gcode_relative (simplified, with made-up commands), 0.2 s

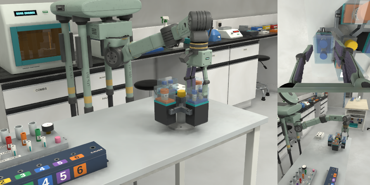R 862 -47 973, -2 0 -100, -100 -1 2, 59. Base. Camera 1645 -842 1302, -79 54 -29, 57 82 -4

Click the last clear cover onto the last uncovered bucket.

G91 G1 X0.1 Y-0.2 Z5.7
